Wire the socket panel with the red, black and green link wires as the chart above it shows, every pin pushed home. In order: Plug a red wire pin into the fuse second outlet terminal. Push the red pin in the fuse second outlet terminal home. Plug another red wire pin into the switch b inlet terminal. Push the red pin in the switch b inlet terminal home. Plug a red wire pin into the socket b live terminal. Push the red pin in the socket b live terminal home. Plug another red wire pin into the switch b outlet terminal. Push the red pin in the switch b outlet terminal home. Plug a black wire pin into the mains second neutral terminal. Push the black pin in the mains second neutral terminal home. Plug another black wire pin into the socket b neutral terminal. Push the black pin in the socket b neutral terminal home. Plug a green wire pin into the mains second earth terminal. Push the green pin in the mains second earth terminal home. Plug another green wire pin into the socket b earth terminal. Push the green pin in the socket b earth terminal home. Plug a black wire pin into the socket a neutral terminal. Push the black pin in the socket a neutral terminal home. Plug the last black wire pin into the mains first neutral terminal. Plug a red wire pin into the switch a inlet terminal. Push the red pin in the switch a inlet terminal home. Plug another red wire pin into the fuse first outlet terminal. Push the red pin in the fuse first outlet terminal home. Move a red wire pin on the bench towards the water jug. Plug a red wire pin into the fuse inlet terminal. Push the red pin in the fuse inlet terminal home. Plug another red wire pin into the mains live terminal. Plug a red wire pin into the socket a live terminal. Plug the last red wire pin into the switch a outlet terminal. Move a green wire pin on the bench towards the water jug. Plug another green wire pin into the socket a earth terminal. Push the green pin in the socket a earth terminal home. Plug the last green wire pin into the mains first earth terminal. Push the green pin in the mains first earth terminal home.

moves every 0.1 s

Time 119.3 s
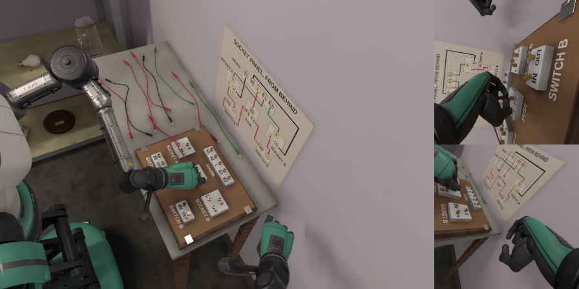C554 R548697316509595530526469591005t518532606i518562608m506543574r490540566l478540559e474676232 L500709365524575561403523510000t516462605i519445609m506455562r490457556l478459551e420643403

L499511499i503517489
L499510499500500501500
hold
hold
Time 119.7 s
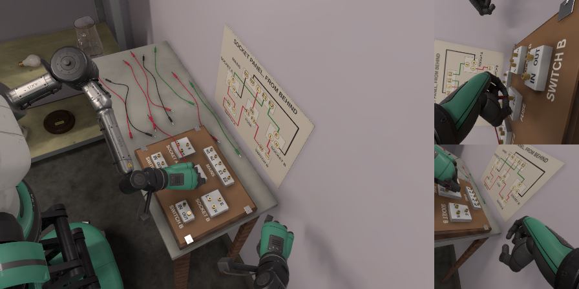C554 R548697316509595530526469591005t518532606i518562608m506543574r490540566l478540559e474676232 L500710365525575561403523510000t515462605i519445609m506455562r490457556l478459551e420644403

hold
L498509500t504486492i503516489m500500501
L499507500t504492496i502509493m500501504r500502502l501501502
L499506500t503502501i500499498m500502507r500502506l501502505
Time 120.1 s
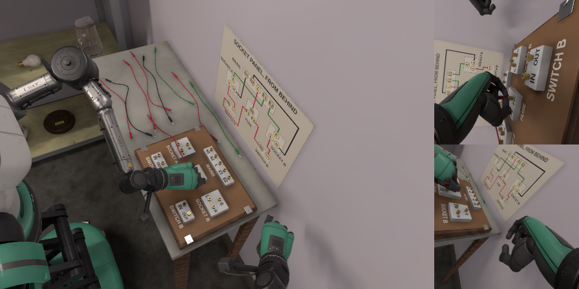C554 R548697316509595530526469591005t518532606i518562608m506543574r490540566l478540559e474676232 L500710365524576561403523510000t515462605i519444609m506455563r490458556l478459551e420644403

L499504499t502506501i499494499m500501507r500502509l501502508
L499501499t502507502i498494500r500501508
L500498501t500505501i498495500m500500504r500500506
L501496501499500500500i499498500m500500505r500500504l500500502
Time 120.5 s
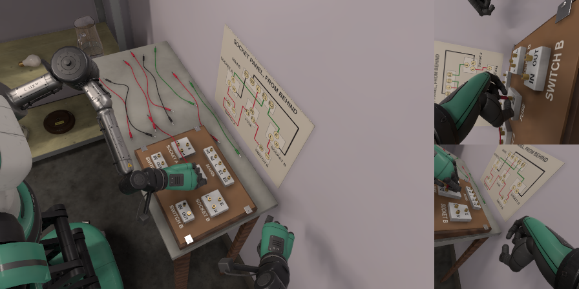C554 R549697316509595530526469591005t518532606i518562608m506543574r490540566l478540559e474676232 L500709364524576561403522510005t518468606i518438608m506456570r490460566l479461559e420643403

L500493499496501501500m500500506r500500503l500500501
L500488497493501501500i500501500m500499506
L500484497490502501500m499499505r500499500
L499483496489502501500m500500502r500500498
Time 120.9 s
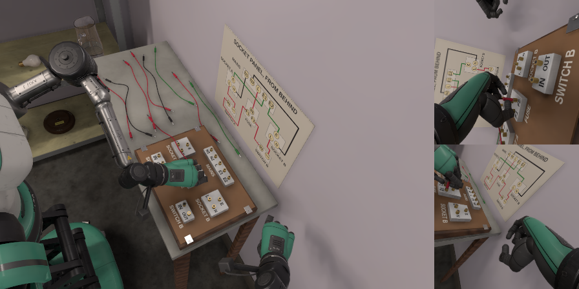C554 R549697316509595530526469591005t518532606i518562608m506543574r490540566l478540559e474676232 L500705363524581553403523510006t518468606i518438608m506456577r490460568l479461560e418642406

L500484496488503502500m500500498
L505488496486503502500e491501514
L512492498485503502500m500500498e493504512
L517495499483504502500e495510512
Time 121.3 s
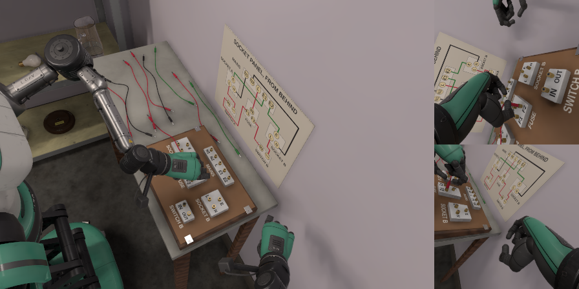C554 R549697316509595530526469591005t518532606i518562608m506543574r490540566l478540559e474676232 L502700361525590536403522510006t518468606i518439608m506456575r490460566l479461560e414643412

L518496501482504502500m500500499e495513513
L515500503482504502500e495514513
L512500507484503502500
L507501508487503502500
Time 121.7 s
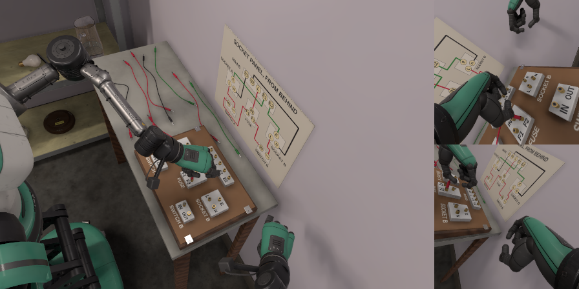C554 R549698316509595530526469591005t518532606i518562608m506543574r490540566l478540559e474676232 L509700362523597511403522509006t518468606i518439608m506456574r490460566l479461560e411648417

L503501507490502501500
L501500504494501500500
hold
Lt499499500
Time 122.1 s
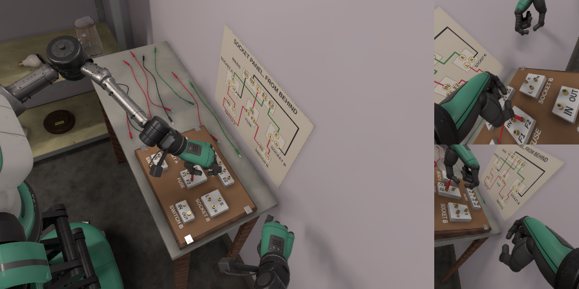C554 R549697316509595530526469591005t518532606i518562608m506543574r490540566l478540559e474676232 L510700363523597501403523509006t518468606i518439608m506456574r490460566l479461560e410650420

hold
hold
L500502501
L500503501
L499505501
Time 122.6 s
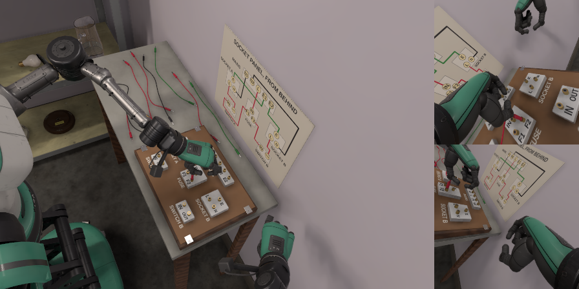C554 R549697316509595530526469591005t518532606i518562608m506543574r490540566l478540559e474676232 L510701364523597501403523509005t517467606i518439608m506456574r490460566l479461560e410651420

L499508500
L499510500
L498512499
L498513499
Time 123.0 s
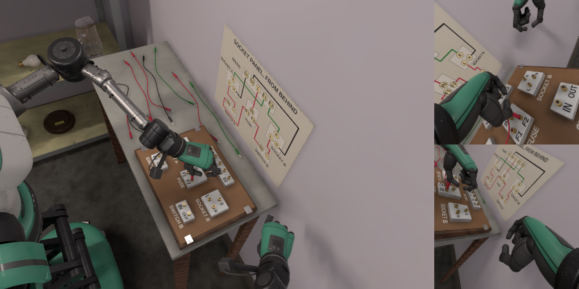C554 R549697316509595530526469591005t518532606i518562608m506543574r490540566l478540559e474676232 L509704364523597502403523509003t516466606i518439608m506456574r490460566l479461560e410652420

L499515499t502502501
L500515500
L500517500t503504502
Lt503505503
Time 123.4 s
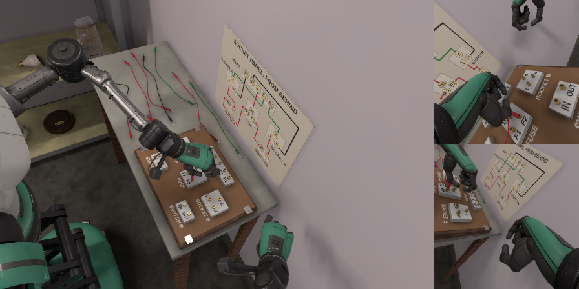C554 R548697316509595530526469591005t518532606i518562608m506543574r490540566l478540559e474676232 L509704364523597501403522509002t516464604i518439608m506456574r490460566l479461560e410653420

Lt504506503
Lt504507504
Lt505508504
R501500501 Lt505511505i500497500
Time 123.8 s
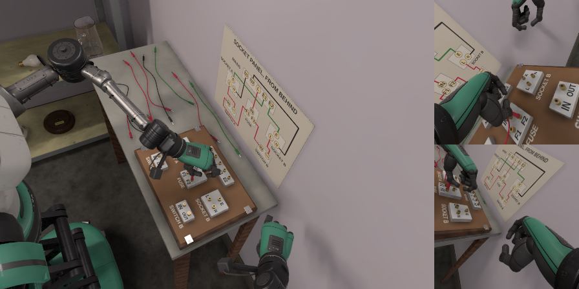C554 R548697316509595530526469591005t518532606i518562608m506543574r490540566l478540559e474676232 L509704364522598501403522510002t516465605i518439608m506456574r490460566l479461560e410653420

R498498505500501500500 L500514500t505518504i499492500
R495494511499502501500 L500511499t504524503i498487500
R488489520498504502500 L499505499t502532504i497484503
R481484529497506502500 L497499500t501527504i498487505e497497502
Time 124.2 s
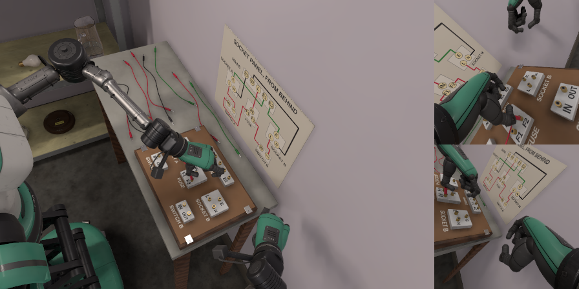C554 R545694321508596528530471591005t518532606i518562608m506543574r490540566l478540559e474675232 L510703363521598501403521510028t517482609i516423610m506456574r490460566l479461560e410652420

R475483536497507502500 L496489503t502525503e495493503
R470482541497507502500 L493479506t500519501e492490505
R468488544497508502500 L491472512500499499500e488488508
R468492544497508502500 L487470520500498501500t498506500e482486512
